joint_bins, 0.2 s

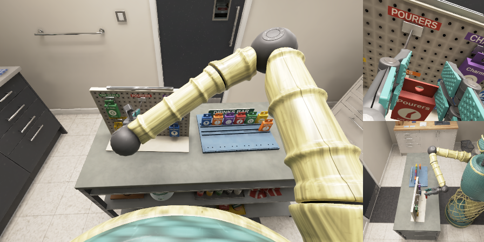R joints 104 4 68 124 35 101 -56, 623 178 304, 91 1 -43, 1 -100 1, 43. Torso joints 767. Base. Camera 130 3 795, 69 2 -73, 3 -100 0

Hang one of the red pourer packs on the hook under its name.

129 122 133 116 132 123 122 94 129 128 128 128
